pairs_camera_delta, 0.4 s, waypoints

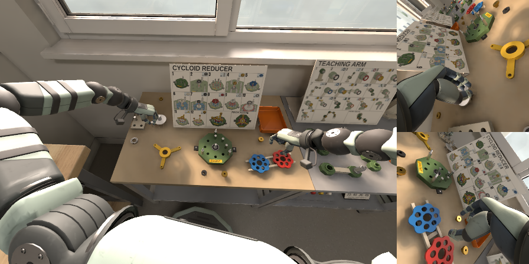R 305 59 579, 0 55 84, -54 -70 46, 26, tips 13 12 105, 12 66 105, 5 36 62, -9 34 56. L -219 -46 701, -1 56 83, -95 24 -17, 4, tips 13 -30 104, 21 -46 106, 5 -46 105, -8 -34 48. Base. Head 12 56. Camera 636, 0 -55 -83

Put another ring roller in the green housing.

R: position x=+0 y=+0 z=+0 grip=+1 thumb thumb_x=+0 thumb_y=-1 thumb_z=+0 index index_x=+0 index_y=+0 index_z=+0 middle middle_x=+0 middle_y=+0 middle_z=+0 ring ring_x=+0 ring_y=+0 ring_z=+0 | L: position x=+100 y=+21 z=-16 rotation rx=+0.0 ry=+0.2 rz=-0.1 grip=-4 thumb thumb_x=+1 thumb_y=-10 thumb_z=-3 index index_x=-2 index_y=+6 index_z=-3 middle middle_x=+0 middle_y=+4 middle_z=-2 ring ring_x=+0 ring_y=-1 ring_z=-1 | base forward=+0 left=+0 turn_left=+0.0
